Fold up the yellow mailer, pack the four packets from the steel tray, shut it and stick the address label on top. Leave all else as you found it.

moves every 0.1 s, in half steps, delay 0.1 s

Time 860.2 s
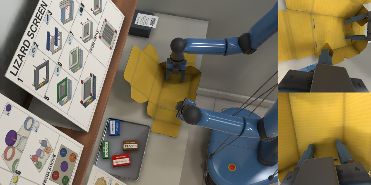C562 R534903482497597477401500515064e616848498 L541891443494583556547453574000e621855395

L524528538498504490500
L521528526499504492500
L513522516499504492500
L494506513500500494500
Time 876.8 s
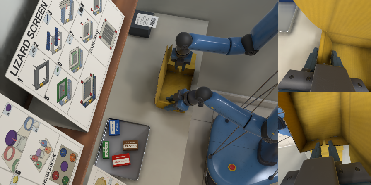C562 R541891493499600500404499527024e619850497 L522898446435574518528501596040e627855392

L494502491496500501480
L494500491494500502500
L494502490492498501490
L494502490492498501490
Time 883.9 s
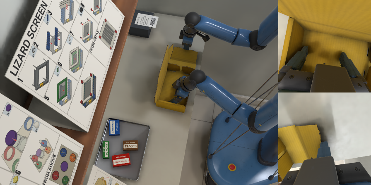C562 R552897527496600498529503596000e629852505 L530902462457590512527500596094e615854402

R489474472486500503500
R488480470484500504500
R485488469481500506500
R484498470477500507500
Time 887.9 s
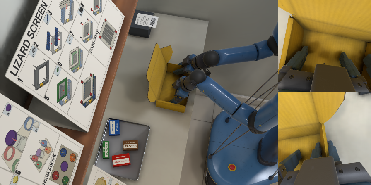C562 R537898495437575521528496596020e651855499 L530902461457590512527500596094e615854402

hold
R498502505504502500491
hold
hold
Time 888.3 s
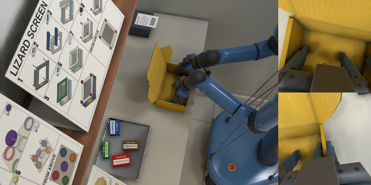C562 R537898496437575521527496596016e652855499 L530902461457590512527500596094e615854402

hold
R497510503
R497518503504502500505
R497524503
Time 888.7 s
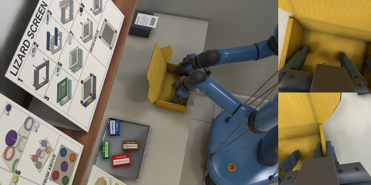C562 R537898496437574521527496596015e652855499 L530902461457590512527500596094e614854402

R497532503
R497540503
R497544503
R496546502
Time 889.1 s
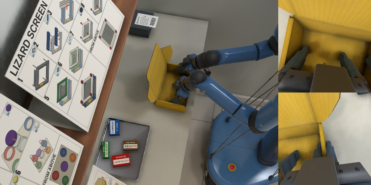C562 R537899496437575522528496596015e651855499 L530902461457589512527500596094e614854402

R496546502
R494544502
hold
R494540502505500502505
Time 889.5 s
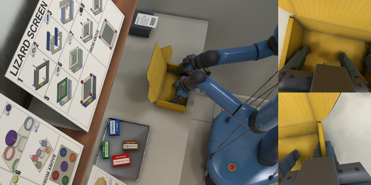C562 R537900496438576521528497596014e651855499 L530902461456589512527500596094e615854402

hold
hold
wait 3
R491520495503500503520
R489504489
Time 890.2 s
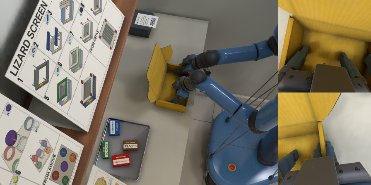C562 R537901496439576520528497596014e651855499 L530902461457589512527500596094e615854402

R487496490
R489490494504500505500
R496480500501500502500
R500462500496500495500
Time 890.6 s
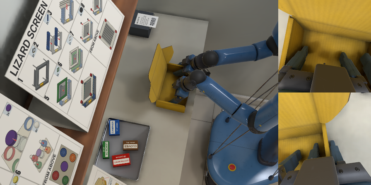C562 R536898494438576520527497596034e651855499 L530902461457590512527500596094e615854402

R503446501494502490500
R503436501492500486518
R500444506491492489500
R498460516494484496500
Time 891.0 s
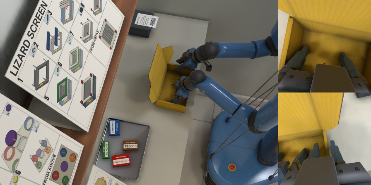C562 R538885495444582514525500597034e647855498 L530902461457590512527500596094e615854402

R498472527494476502500
R496478534492468507500
R495480536491464510500
R496480538493464509500
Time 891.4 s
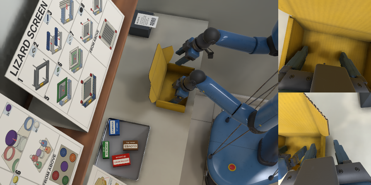C562 R538879502439579496502506600052e649855499 L530902461457590512527500596094e615854402

R498480538493464509500
R497480536493464509500
R497480536493466509500
R497480536493466509500
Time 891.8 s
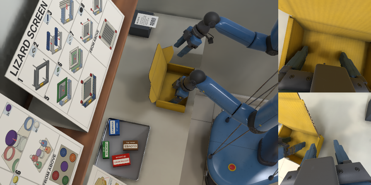C562 R538873510437574475474511596052e646855500 L530902461457590512527500596094e615854402

R496482534494464507500
R491484532494464507500
R485490528493464509500
R479496522493464509500
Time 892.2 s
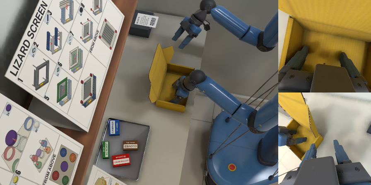C562 R537870516442568454448513584052e636854506 L530902461457590512527500596094e615854402

R470502516492464507500
R464506512492464507500
R461510511493466509500
R459512510493466509500
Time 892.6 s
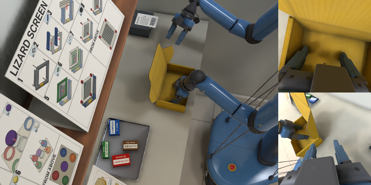C562 R530870519453560435426513566052e623849516 L530902461457590512527500596094e615854402

R459512506493464509500
R460510503495464509500
R463510493494466507500
R469508482492468507500
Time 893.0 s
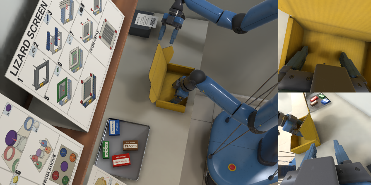C562 R521872519470554421410510542052e607840524 L530902461458590512527500596094e615854402

R479504463493474503500
R490500448495482498500
R503498449497492493500
R515494457499498492500
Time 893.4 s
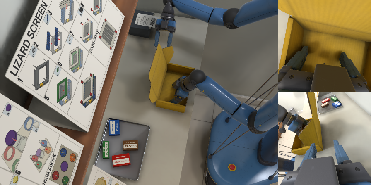C562 R519872509482550415405512528052e601837524 L530902461458590512527500596094e615854402

R516494455497500493500
R511496446496500491500
R498498442497500488500
R486500443497500486474
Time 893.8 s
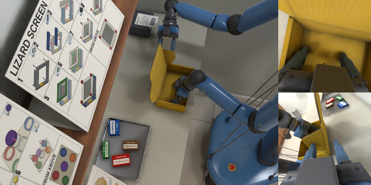C562 R522871498485550415406519527052e604840518 L530902461457590512527500596094e615854402

R478502446496500489500
R474504452496500491500
R480504471
hold
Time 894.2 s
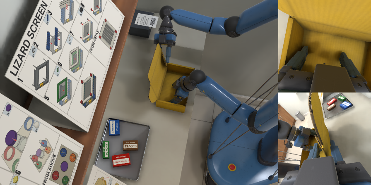C562 R518871488489549413407526526026e600839515 L530902461457590512527500596094e615854402

hold
R496502501500502500484
hold
hold
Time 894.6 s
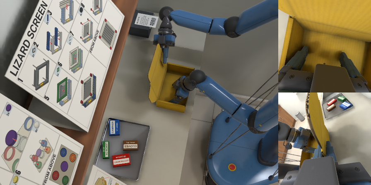C562 R518871488488549413407526527011e600839515 L530902461457590512527500596094e615854402

R496502501499500498500
hold
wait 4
R494504502
hold
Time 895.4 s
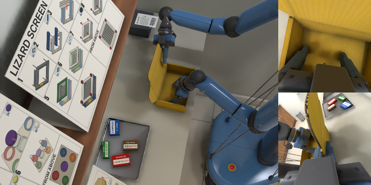C562 R518871488489549413407526526011e600838515 L530902461457590512527500596094e615854402

hold
hold
R497504503500502500517
hold
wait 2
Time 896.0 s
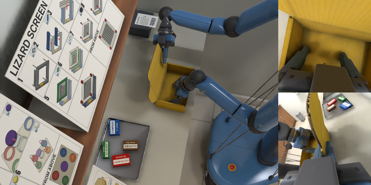C562 R518871488489548413407526526021e600838515 L530902461457590512527500596094e615854402

R496502501
hold
R500502511
R506502530
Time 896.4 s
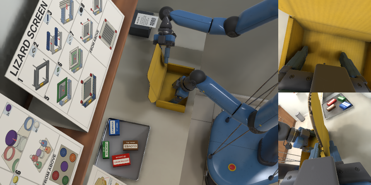C562 R518871489489548413407526527028e600839515 L530902461457590512527500596094e615854402

R513502553501500502500 L502514499
R518500572503500507500 L502498499
R521500569505500513540 L503470501499502496500
R523498547506500515540 L501434502499502496500
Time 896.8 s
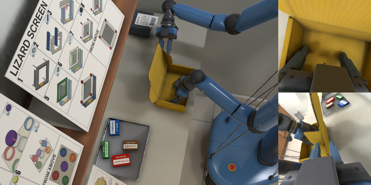C562 R522871503486549414406520528028e603840520 L530900462459591511528500596094e614854402

R527500530511498517540 L499416492
R536506526519498520540 L497418476500498496500
R539514523525500518537 L492436454500494494500
R538520519529502514500 L484464429499490492500
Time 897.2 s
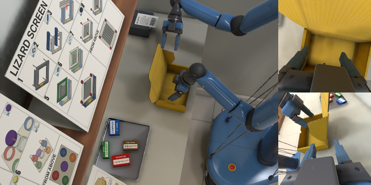C562 R530873509479558421404503528068e612845519 L529883456462592511526499597094e611854404

R536520515530502511500 L480484409499488492500
R538520513532500511500 L478494399499488492500
R538520513532500511500 L476498398498488490500
R538518513532502509500 L473500396498486490500
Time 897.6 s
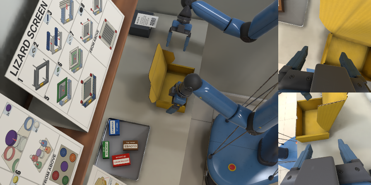C562 R538877513472573438405487528076e624850513 L524880435468594507517498598094e611854400

R538518513532502509500 L473500396499486492500
R538518513530500511500 L475502396498486490500
R536516514528500510500 L473502396498486490500
R530514511526502507500 L474500398498486490500
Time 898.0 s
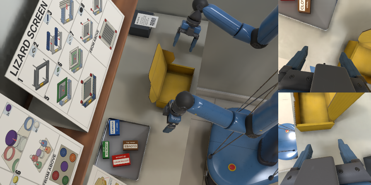C562 R546881516465583457407474525076e635853506 L518881412475597504507497600094e607853397

R520510507519502505500 L474500398498486490500
L473502396497488493500
R503502501 L470502400496488491471
L461504410498486490500
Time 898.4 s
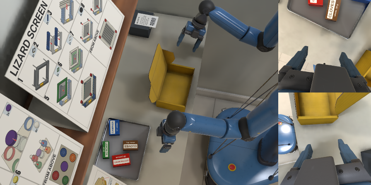C562 R549882517463586465408469523076e639854504 L512881389481598501497498600094e598851393

L450512434498486490500
L436522465499486492500
L428530492498490494500
L429538507499492496500
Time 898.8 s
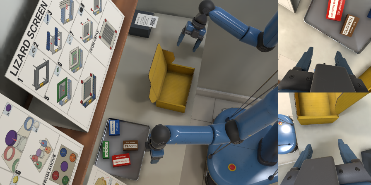C562 R549882517463586464408470523076e639854504 L499886379488599499487499599065e583845389

L444540512499496498500
R500500500 L461532511
L478520509
L493508505
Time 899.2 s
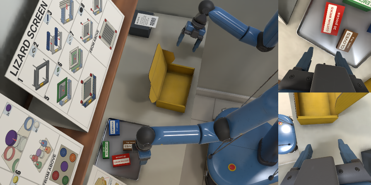C562 R549882517463586464408470523076e639854504 L490893381490599499485500599065e575841390

hold
hold
hold
hold
R504500499
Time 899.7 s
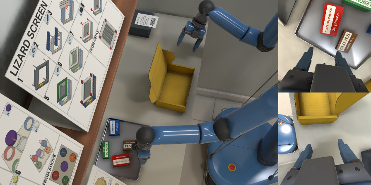C562 R549882517463586464408470523076e639854504 L490893381489599499485500599065e575841390

R504498499 L500500500
R502498499
hold
hold
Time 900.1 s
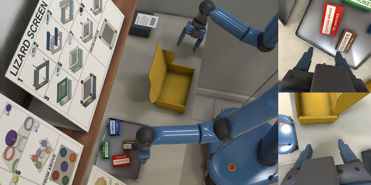C562 R549882517463586464408470523076e640854504 L490893381489599499485500599065e575841390

B502502499
B508506498
B516511496
B522516494
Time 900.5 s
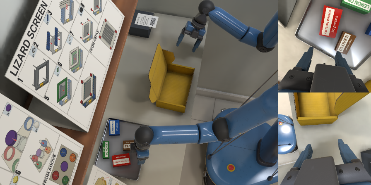C562 R547882516462585464408469524076e636854502 L486892381489599499486500599065e571841389

B526520493
B528521492
B526519493
B521516494
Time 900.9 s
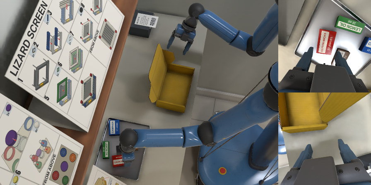C562 R533882512462586466408470526076e624854497 L469894379489599499488500599065e556841385

B514511496
B506504498
hold
hold
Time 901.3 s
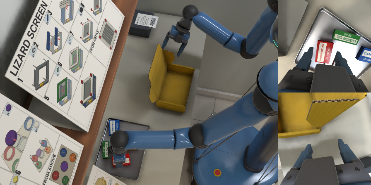C562 R530882512462586466408470526076e620854496 L465893379489599499489500599065e551841384

hold
hold
hold
hold
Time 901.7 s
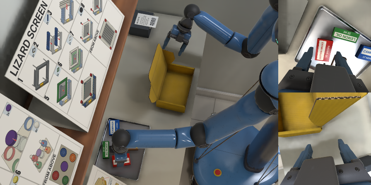C562 R530882512462586466408470526076e620854496 L466893379489599499489500599065e552841384

hold
hold
L503508501500498500500
L500520500
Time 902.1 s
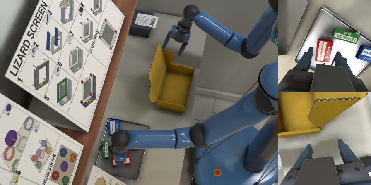C562 R530882512462586466409470526076e620854496 L466894379489599499488500599065e552841384

L499530498500498500500
L499534498
L499530498
L500520500
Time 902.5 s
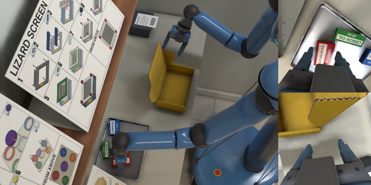C562 R530882512462586466408470526076e620854496 L465901379489599499487500599065e552841384

hold
hold
L500500500500500500495
hold
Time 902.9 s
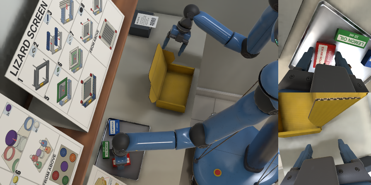C562 R530882512462586466409470526076e620854496 L465902379489599499487500599065e552841384

hold
L502498499500500500495
L502498499500500500495
L500500500500500500495
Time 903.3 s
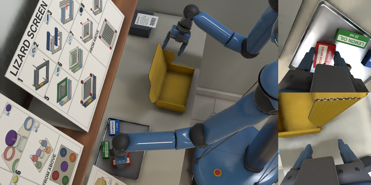C562 R530882512462586466408470526076e620854496 L466902379489599499487500599055e552841384

L500500500500500500495
L500498500500500500495
hold
L500500500500500500495
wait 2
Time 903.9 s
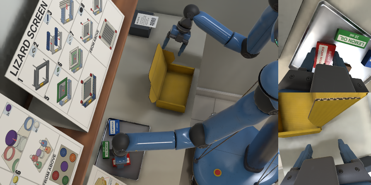C562 R530882512462586466408470526076e620854496 L465902379489599499487500599050e551841384

L500482500
L503462501
L512446508
L523438516500502500500
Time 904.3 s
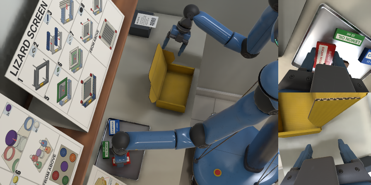C562 R530882512462586466408470526076e620854496 L466895379489599499487500599050e553842384

L545448532499508498500
L568468549499510498500
L583484557500512500500
L587492562500514500500
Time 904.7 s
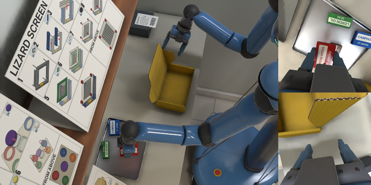C562 R530882512462586466408470526076e620854496 L480886389489599499494500600050e564848387

L587494562499514498500
L589494561501512497500
L589496561501512497500
L588496564502514499500
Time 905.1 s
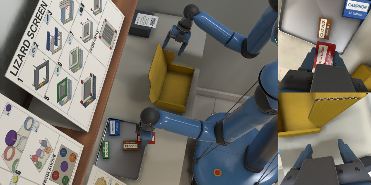C562 R530882512462586466408470526076e620854496 L499885402489599500504500600050e580853390

L588494564502514504500
L585492563502514505500
L578492570506514508500
L569492581506514508500
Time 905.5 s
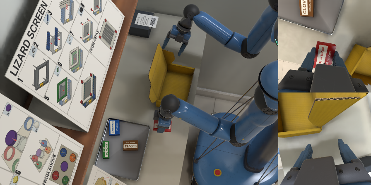C562 R530882512462586466408470526076e620854496 L517883417484599503515499599050e596855388

L554494592504514505500
L540500600504514500500
L531502604504512498500
L525502605503510497500
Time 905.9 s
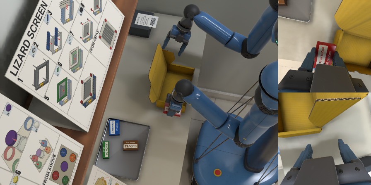C562 R530882512462586466408470526076e620854496 L527882438482598507524498597050e596855389

L525502605499508494500
L525504605497504493500
L525504605494502492500
L522506604494502492500
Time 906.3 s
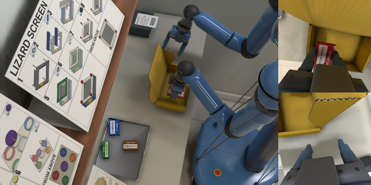C562 R530882512462586466408470526076e620854496 L533883461487599504528499596050e588853401

L520516594
L517530582499500498500
L512550556
L506566528
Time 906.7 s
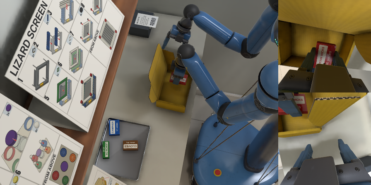C562 R530882512462586466408470527076e620854496 L536890478490599502528501596050e584850412

L502564510
L501550502
L500534500
L500522500500500500514
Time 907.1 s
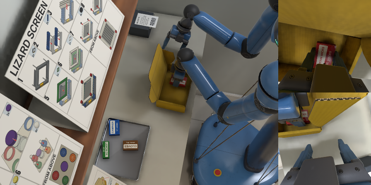C562 R530882512462586466408470526076e620854496 L536901480490599503528500596050e585850411

L500510500
hold
L500500500
hold
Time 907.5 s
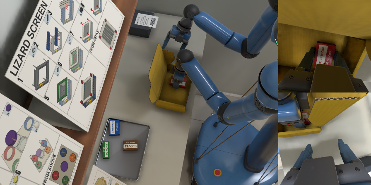C562 R530882512462586466408470526076e620854496 L536902480490599502528501596064e585850411

hold
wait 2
L500480500
L500460500
L500438496
